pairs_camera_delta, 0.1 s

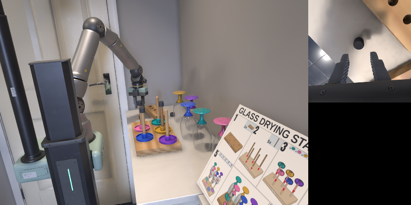R -90 24 1373, 7 96 28, 93 4 -37, 37. Base. Camera 489, -8 -96 -28

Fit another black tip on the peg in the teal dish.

position x=+2 y=+22 z=+11 rotation rx=+0.4 ry=+0.0 rz=-0.2
